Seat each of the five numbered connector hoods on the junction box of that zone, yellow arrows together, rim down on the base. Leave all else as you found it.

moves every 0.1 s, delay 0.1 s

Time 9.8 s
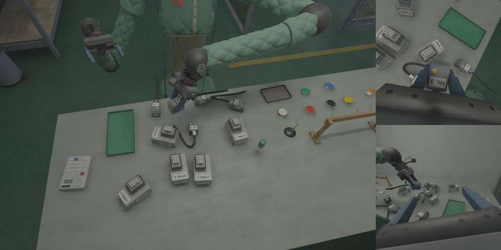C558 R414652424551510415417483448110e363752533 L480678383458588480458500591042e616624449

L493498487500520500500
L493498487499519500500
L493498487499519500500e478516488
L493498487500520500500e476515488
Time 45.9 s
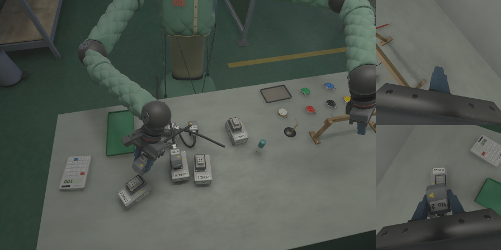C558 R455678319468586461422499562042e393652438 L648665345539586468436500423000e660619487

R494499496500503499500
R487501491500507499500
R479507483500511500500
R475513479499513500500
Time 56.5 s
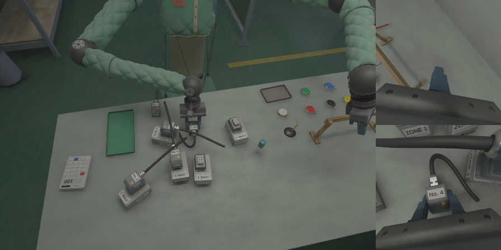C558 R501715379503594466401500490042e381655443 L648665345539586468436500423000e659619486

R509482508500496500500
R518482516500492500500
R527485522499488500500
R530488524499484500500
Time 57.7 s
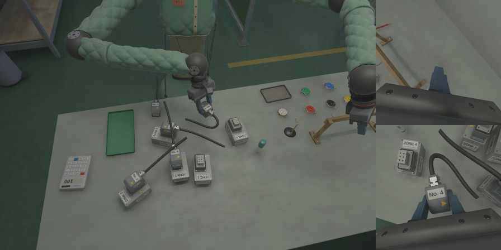C558 R515689390523594474426500433042e381642442 L649665345539586468436500423000e659619486

R501476501500481500500
R503480500500480500500
R505486500500480500500
R507490499500481500500
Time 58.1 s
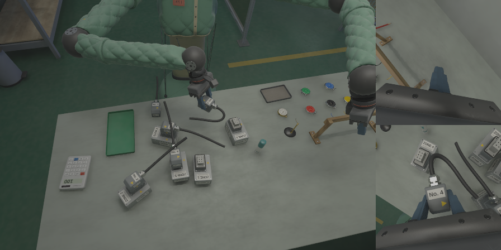C558 R516680389529594482448500414042e382640442 L648664345539586468436500423000e659619486

R508494499500481499500
R508496499500480499500
R508497499500480500500
R509497499500481500500
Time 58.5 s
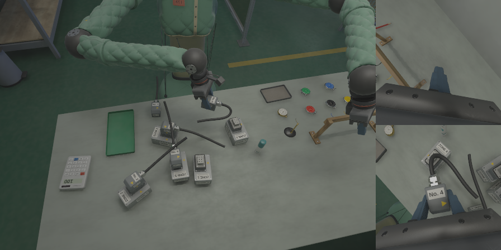C558 R520679388533594491475500403042e385642440 L648665345539586468436500423000e659619486

R509498499500481500500
R509499499500481500500
R508498498499480500500
R508498498499480499500
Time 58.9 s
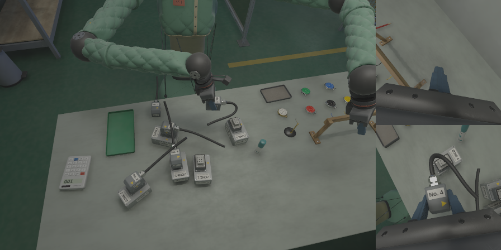C558 R524679387534594501503500400042e391644438 L648665345539586468436500423000e659619486

R508497499500481499500
R508498499500481500500
R508498499500481500500
R509498499500480500500
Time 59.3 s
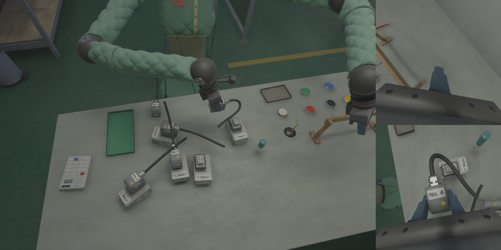C558 R528679386533594511531500405042e398645436 L648664345539586468436500423000e659619486

R508497498500481500500
R508498498500481500500
R507498499500481500500
R508498499499481500500
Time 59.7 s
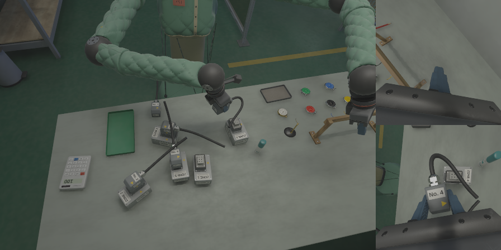C558 R532679385528594520557500418042e407645435 L648665345539586468436500423000e659619486

R508497498499480500500
R508497499500480500500
R507498499500481500500
R507498498500483500500
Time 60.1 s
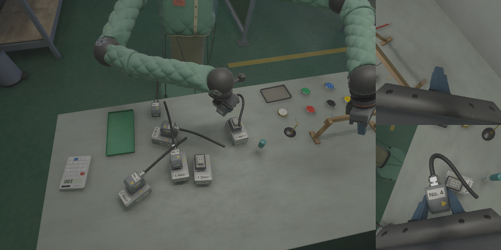C558 R535679384521594527578500437042e416645433 L648665345539586468436500423000e659619486

R506498498500485500500
R505497499500488500500
R503497501500491500500
R501498501500494500500
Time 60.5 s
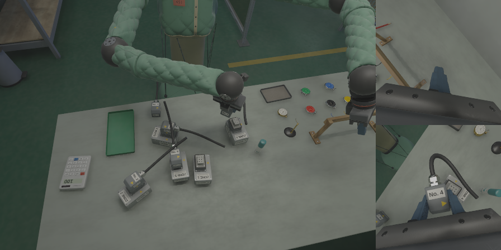C558 R538679383515594531589500455042e422644433 L648665345539586468436500423000e659619486

R499498501500497499500
hold
R499498501
hold
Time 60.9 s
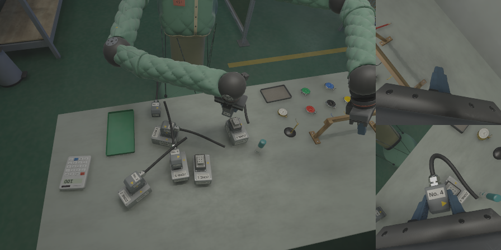C558 R538679383515594531591500458042e423644432 L648664345539586468436500423000e660619486

R500498501500499500500
R501498501500497500500
R502498500500494500500
R503498499500490500500
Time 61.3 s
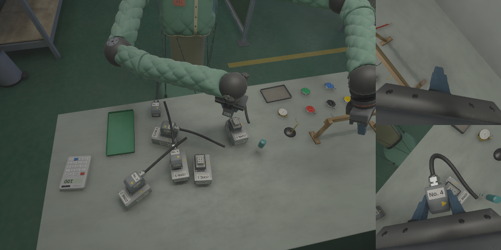C558 R539679383513594532593500462042e425644432 L648665345539586468436500423000e660619486

R505498499500487500500
R506499499500483500500
R507499498499482500500e531496500
R507499498499481500500e533488500 Le493504490
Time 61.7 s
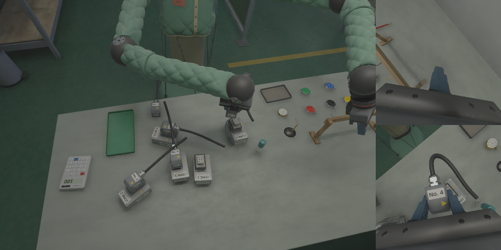C558 R542679382506594534599500484042e432642432 L648665345539586468436500423000e659619486

R507499498500481500500e533482501 Le493504490
R507500498500481500500e533481502
R507503497500481500500e534485503
R506510497500483500500e533495503
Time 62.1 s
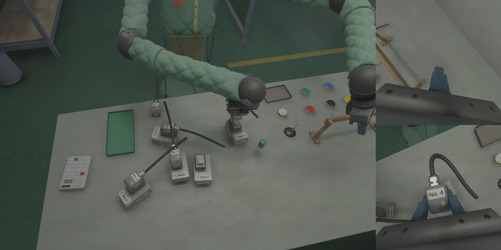C558 R545680380496594534599500512042e441633433 L648664345539586468436500423000e659618486

R505517498500485500500e529508503
R503519499499490500500
R501516500
R499513501
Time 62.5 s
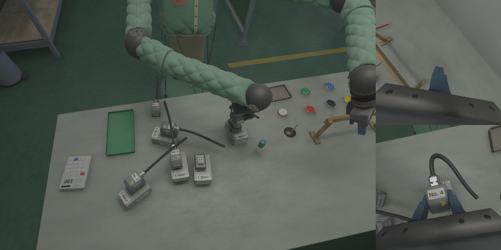C558 R547688379491594533596500527042e446635433 L648665345539586468436500423000e659618486

R499509502
R499507502
R499506501
R499505501
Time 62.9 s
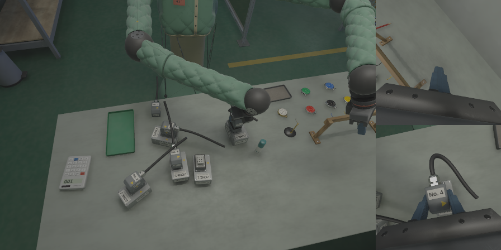C558 R547693379491594533596500527042e446638433 L649664345539586468436500423000e660618486

R499506501
R499507501
R499508501
R499509501
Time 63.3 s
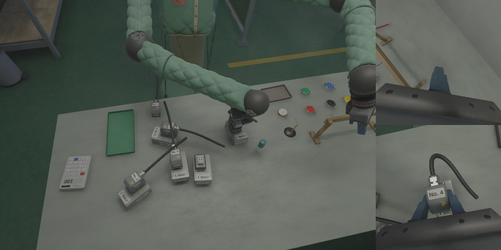C558 R547695379491594533596500527042e446639433 L648664345539586468436500423000e659618486

R499510501
R499513501
R499515501
R499515501
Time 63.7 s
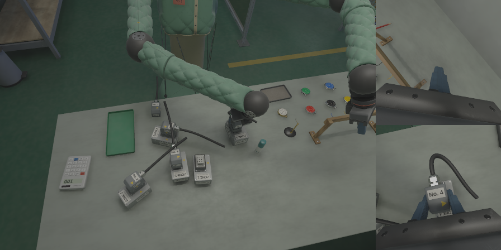C558 R547696379491594533596500527042e447640433 L648664345539586468436500423000e659618486

hold
R499511501500500500500
hold
R499511501500500500516
R499505501
R499500501
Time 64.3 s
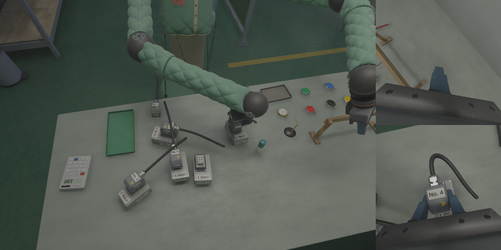C558 R547696379491594533596500527042e447640433 L648664345539586468436500423000e659618486

R499499501
hold
R498493504
hold
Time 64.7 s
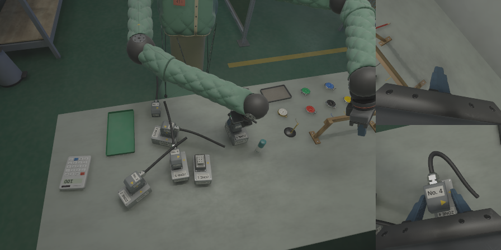C558 R547697379491594534596500527058e446640433 L649665345539586468436500423000e660618486

hold
hold
hold
R499499501
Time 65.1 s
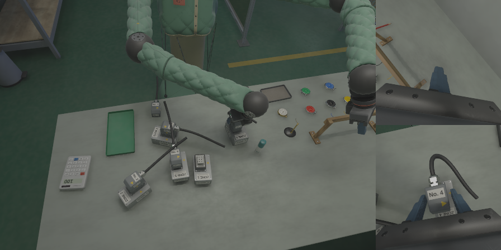C558 R547696379491594533596500527058e446640433 L648664345539586468436500423000e659618486

hold
hold
hold
R499491501
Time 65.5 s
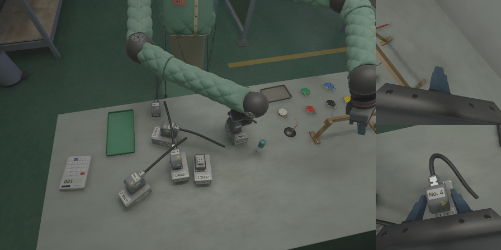C558 R547696379491594533596500527058e446640433 L648664345539586468436500423000e659618486

R499482501
R497469502499500500500
R492460504497500499500
R480460507493501498500
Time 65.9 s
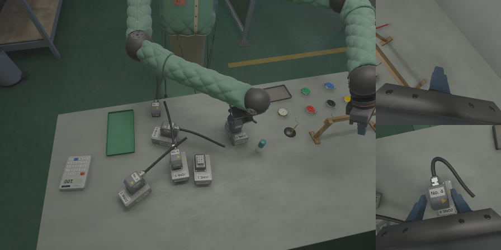C558 R547687379491594532596500527058e444634433 L648665345539586468436500423000e659618486

R466466511489503497503
R456478513486504496500e440486502
R450488515484504496504e435490505 L498498501
R450496516483504496500e434495509
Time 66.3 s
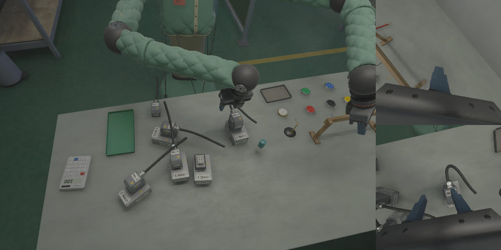C558 R532676384496599516597500523062e417626434 L648664345539586468436500423000e659618486

R449498516483504496500e435498512
R450498516486504496500e439499515 L500498501
R448499517487503496504
R448499518489503497500
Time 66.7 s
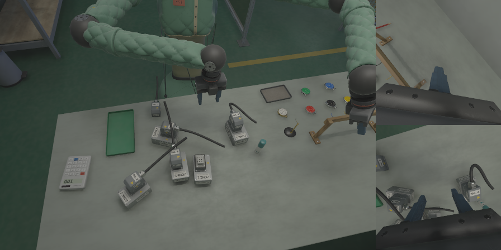C558 R511675390502600492598499517066e388623441 L648664345539586468436500423000e659619486

R447499518490503498500
R448498518492503498500
R447498519494504499500
R448499519495503500500
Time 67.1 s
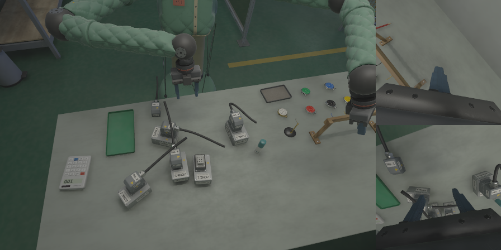C558 R489675397505597478599498513066e364624452 L648664345539586468436500423000e659619486

R447501519496503500503
R450507519497503500500e461505528
R452514518497504501500e463508528
R458524515496504501500
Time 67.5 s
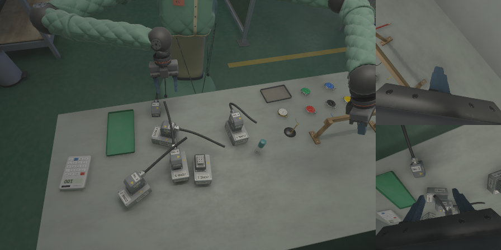C558 R468677405504596472600498509069e344626465 L648664345539586468436500423000e659619486

R468532512497503501500 L499499501
R480534507498503501500
R490530503498502500500
R496523502498501500500
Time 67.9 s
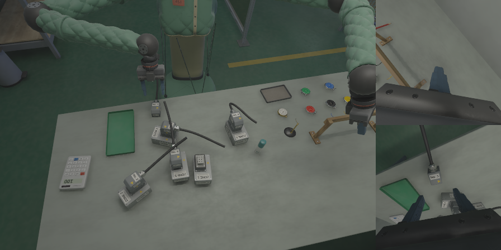C558 R456690409501595467600500504069e337633471 L648664345539586468436500423000e659619486

R498515502
R499506502
R499501501500501500500
hold
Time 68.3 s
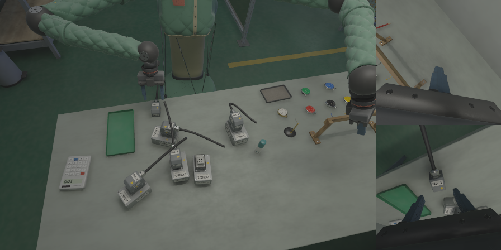C558 R456696409501594466600500503069e337636472 L648665345539586468436500423000e659619486

hold
R500507496
R500515492
R500524491e508511492
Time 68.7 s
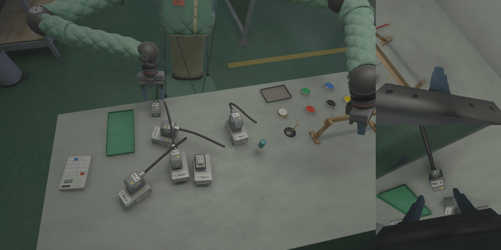C558 R456699408501594466600500502069e337637471 L648664345539586468436500423000e659619486

R500528492
R500528496
R499524499
R499517501
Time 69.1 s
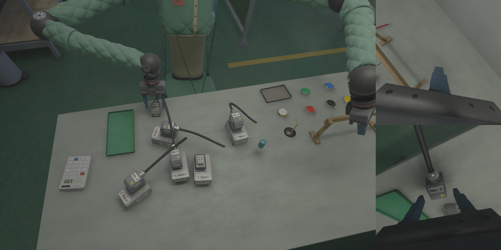C558 R456710404501594466600500502069e339642469 L648665345539586468436500423000e659619486

R499510501499500500460
R499505501499500500460
R500501501500500500460
hold
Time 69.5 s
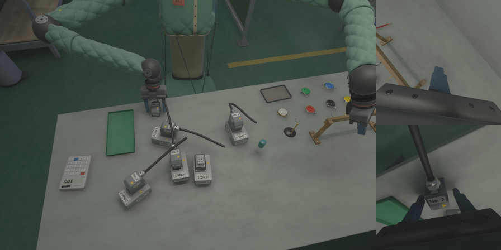C558 R456715404501594466600500502058e339644469 L648665345539586468436500423000e659618486

R499499501500500500460
R499499501500500500490
R499499501500500500490
R499499501500500500490
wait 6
R499493501
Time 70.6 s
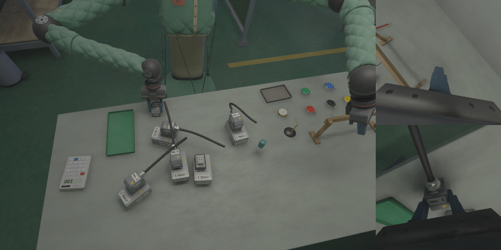C558 R456715404501594466600500502042e339644469 L648665345539586468436500423000e659618486

R499485501
R499475501
R499467502
R500457501e502481499 Le494503492
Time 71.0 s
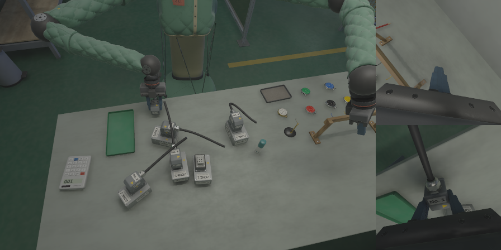C558 R456706404501594466600500502042e338640470 L648665345539586468436500423000e659618486

R500451501e503477498
R500446500e503478498
R501446497e505477497
R507447488
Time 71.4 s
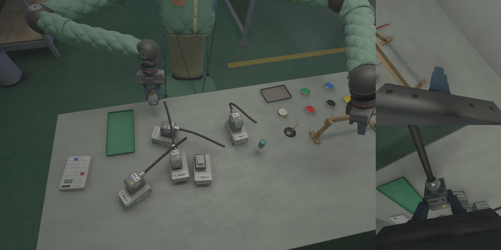C558 R457685404501594466600500502042e339629470 L648664345539586468436500423000e659619486

R515456479
R524466468500499500500
R527479461
R529489457
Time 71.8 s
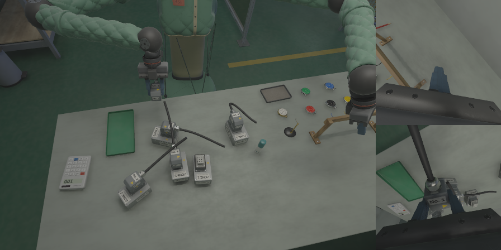C558 R466671391501594467600500503042e349623462 L648665345539586468436500423000e659619486

R530493456 L499497502
R530497458
R531498457e546501472
R531499456499499500500
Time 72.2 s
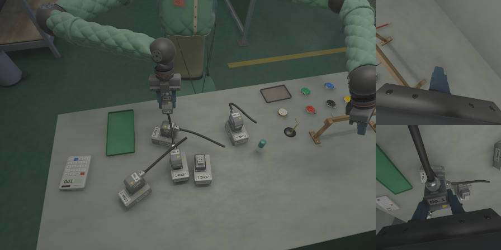C558 R479670373501594467600500503042e366622451 L648665345539586468436500423000e659619486

R531498456
R530498457
R530498456
R529499458499499500500
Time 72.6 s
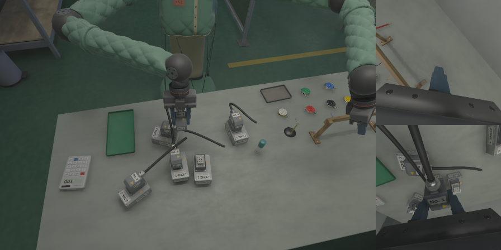C558 R492670354501594467600500504042e385622442 L649665345539586468436500423000e660619486

R528501461
R523503467
R517506474
R511506482
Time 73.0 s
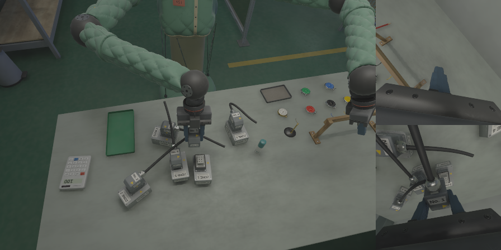C558 R503672339501594467600500505042e402624437 L648665345539586468436500423000e660619486

R506505490
R502502496
R500500499
hold
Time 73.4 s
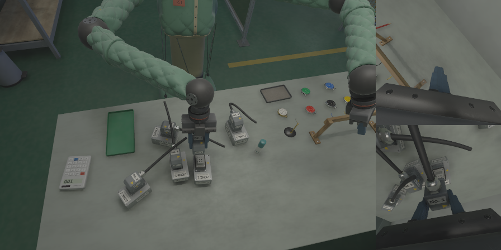C558 R505674336501594466600500505042e405625436 L648664345539586468436500423000e660619487

hold
R503503496
R506510492
R507520491
R504527493
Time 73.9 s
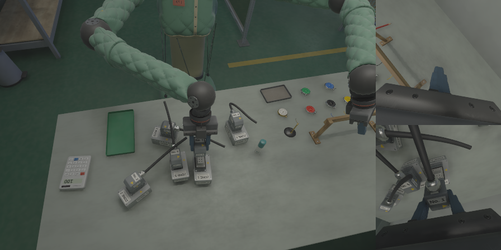C558 R507677333501594466600500505042e409628435 L648664345539586468436500423000e660619486

R501527497
R499522500
R499514502
R499511502
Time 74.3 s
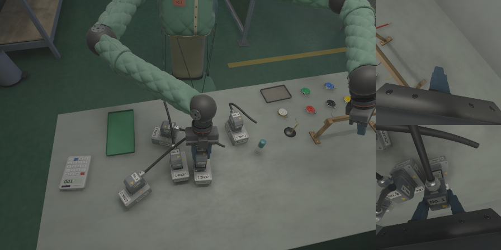C558 R508688331501594466600500505042e410633434 L648665345539586468436500423000e660619487

R500507501
R500506501
R499506502
R499506502
